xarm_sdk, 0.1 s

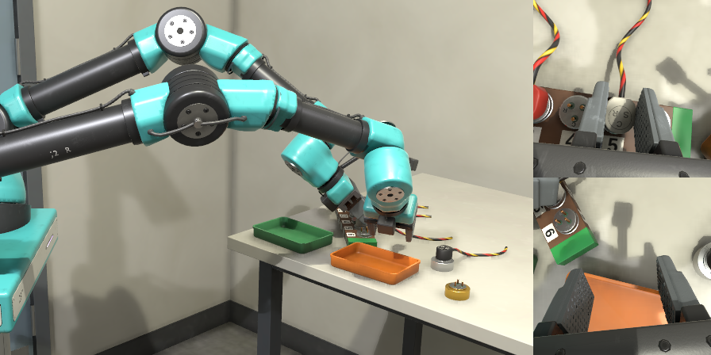R 861 -45 75, 23 63 -74, 92 -39 -5, 62. L 839 113 55, 73 -2 -68, -3 -100 0, 27. Camera 486 -1563 609, 8 96 -27, 100 -7 2
right.set_servo_cartesian([861.2, -44.7, 74.8, -176.4, -42.0, 64.6])
right.set_gripper_position(559)
left.set_servo_cartesian([839.0, 113.4, 54.8, -179.6, -47.2, -2.0])
left.set_gripper_position(246)

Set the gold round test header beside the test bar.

right.set_servo_cartesian([878.7, -77.7, 79.2, -176.9, -39.5, 56.5])
left.set_servo_cartesian([842.8, 111.1, 54.8, -179.6, -47.2, 3.0])
left.set_gripper_position(0)
